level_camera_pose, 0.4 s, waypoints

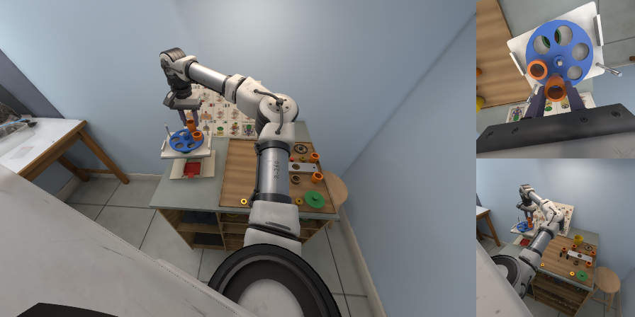R -193 386 546, 1 100 0, -100 1 6, 37. Base. Camera 1400, 0 74 67, 100 0 0
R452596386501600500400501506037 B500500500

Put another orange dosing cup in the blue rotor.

R452598386501600500400501506027
